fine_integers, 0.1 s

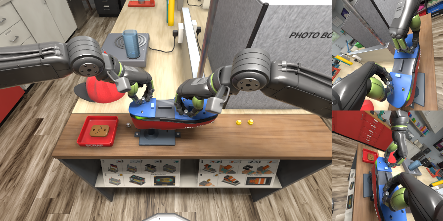R 413 -64 1005, 1 3 -100, 60 80 3, 10, tips 14 35 124, 25 61 125, 6 60 125, -10 40 59, -21 40 54. L 467 75 1004, 1 -3 -100, -68 73 -3, 11, tips 17 -34 124, 24 -60 125, 6 -59 125, -10 -40 59, -21 -40 53. Base. Head 0 50. Camera 99 0 1388, 64 0 -77, 0 -100 0
41344,-6367,100459,9926,29760,516,1010,1395,3502,12364,2470,6074,12545,560,5951,12500,-1000,3999,5950,-2118,3997,5365,46743,7532,100434,11454,-29248,426,1065,1653,-3382,12355,2355,-6027,12526,553,-5867,12512,-951,-4020,5865,-2133,-4022,5323,0,0,0,-9,8724

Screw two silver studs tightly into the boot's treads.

41276,-6293,100260,14641,27602,534,0,1736,5019,11852,2271,5235,12285,538,5230,12175,-955,4096,5749,-2099,4074,5234,46831,7601,100434,6452,-30651,540,0,1541,-4772,11859,2180,-5087,12207,615,-5076,12213,-955,-4093,5723,-2096,-4006,5311,-15,4,3,-4,8722
